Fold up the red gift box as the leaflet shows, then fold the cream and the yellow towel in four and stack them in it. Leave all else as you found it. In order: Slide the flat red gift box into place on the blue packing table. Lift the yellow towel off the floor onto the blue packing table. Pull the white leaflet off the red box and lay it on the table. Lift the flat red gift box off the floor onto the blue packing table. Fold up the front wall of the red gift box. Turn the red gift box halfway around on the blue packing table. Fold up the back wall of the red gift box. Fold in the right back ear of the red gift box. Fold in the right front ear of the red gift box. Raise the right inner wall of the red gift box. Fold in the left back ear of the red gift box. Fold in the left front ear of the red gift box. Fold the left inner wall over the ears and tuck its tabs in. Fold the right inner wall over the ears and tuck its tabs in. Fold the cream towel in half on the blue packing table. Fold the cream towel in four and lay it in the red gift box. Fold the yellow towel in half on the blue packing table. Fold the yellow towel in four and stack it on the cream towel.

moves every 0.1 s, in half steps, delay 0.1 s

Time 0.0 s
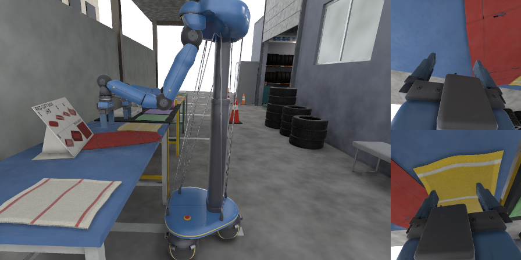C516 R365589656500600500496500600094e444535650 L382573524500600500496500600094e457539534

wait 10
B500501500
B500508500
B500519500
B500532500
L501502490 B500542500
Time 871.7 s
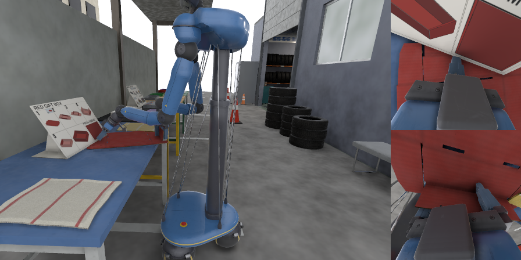C516 R443609592500600500431500572094e503562642 L350605562436577491487501599000e460559534

R501502494 L500498557
R502502496 L503500557500502500500
R501502494499504498500 L501500558500504500500
R501500494 L501498558
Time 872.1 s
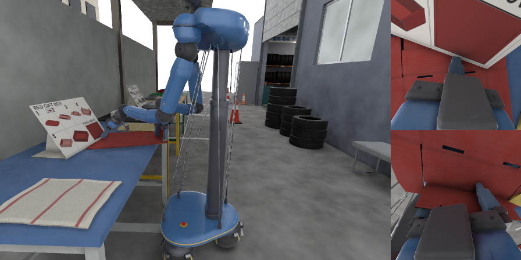C516 R443609591500600500432499573094e503562642 L350605574436577492489501599000e458558538

R501502494 L502500556500502500500
R502502496500502500500 L498500549500502500500
R502502496 L494500539
R501500497499504498500 L492498529
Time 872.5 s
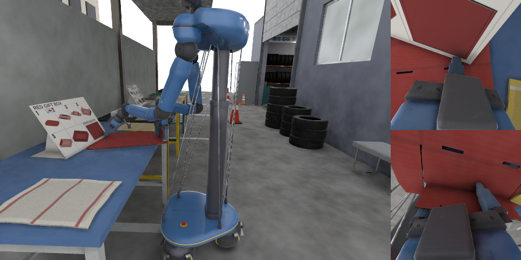C516 R443609590499600501433499574094e502563642 L350605586436577493490500600000e453554545

L493498519
L496500509
hold
hold
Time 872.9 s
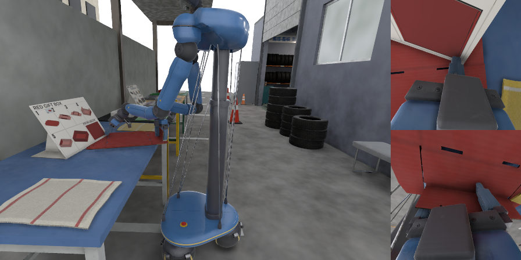C516 R443609590500600500434500575094e502563642 L349605589436577493490500600000e452553547

hold
hold
hold
L499500498
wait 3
L496498498
L492498498
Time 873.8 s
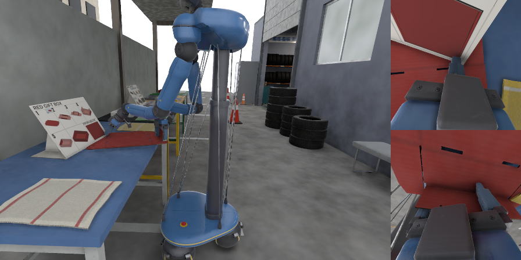C516 R443609590500600500434500575094e502563642 L349605588436577494490500600000e451553547

L487500499
R502502499 L485500498
L483500496
L481500496
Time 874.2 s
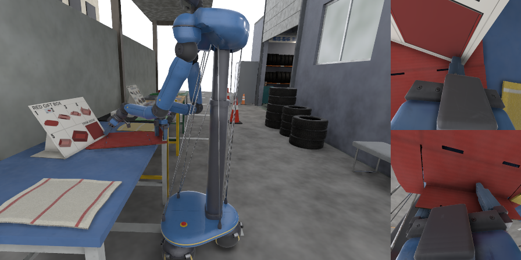C516 R443609589499600500433499574094e502563642 L347605588437577494491500600000e450552547

L478500495
L476500496
L476500496
hold
